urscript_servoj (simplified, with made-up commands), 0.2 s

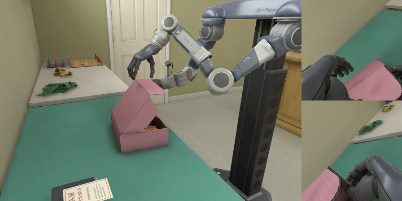R joints 81 30 -120 109 -46 -67 157, 524 -205 156, 90 28 -34, 30 -95 0, 2, tips 16 37 124, 21 54 125, 4 52 125, -13 48 121, -28 50 110. L joints -20 60 -31 78 9 -99 37, 533 -110 264, 0 -3 -100, -98 21 -1, 66, tips 14 -6 124, 21 -87 126, 4 -87 125, -12 -88 122, -27 -89 109. Torso joints 592. Base. Camera 891 715 485, -41 -84 -35, -90 44 0
right: servoj([1.4139, 0.5182, -2.0865, 1.9092, -0.8065, -1.1682, 2.7426])
right: rq_move(251)
right: set_thumb([0.016, 0.037, 0.124])
right: set_index([0.021, 0.054, 0.125])
right: set_middle([0.004, 0.052, 0.125])
right: set_ring([-0.013, 0.048, 0.121])
right: set_little([-0.028, 0.050, 0.110])
left: servoj([-0.3420, 1.0500, -0.5404, 1.3699, 0.1529, -1.7360, 0.6472])
left: rq_move(79)
left: set_thumb([0.014, -0.006, 0.124])
left: set_index([0.021, -0.087, 0.126])
left: set_middle([0.004, -0.087, 0.125])
left: set_ring([-0.012, -0.088, 0.122])
left: set_little([-0.027, -0.089, 0.109])
set_torso([0.592])
set_base([0.000, 0.000, 0.0000])

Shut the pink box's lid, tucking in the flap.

right: servoj([1.4141, 0.5208, -2.0838, 1.9116, -0.7943, -1.1642, 2.7372])
right: rq_move(255)
right: set_thumb([0.019, 0.046, 0.122])
right: set_index([0.021, 0.051, 0.124])
right: set_middle([0.004, 0.045, 0.122])
right: set_ring([-0.012, 0.047, 0.120])
left: servoj([-0.3512, 1.0421, -0.5591, 1.3502, 0.1459, -1.7235, 0.6306])
left: set_thumb([0.015, -0.006, 0.124])
left: set_ring([-0.012, -0.088, 0.121])
left: set_little([-0.028, -0.089, 0.109])
set_base([0.000, 0.000, 0.0001])
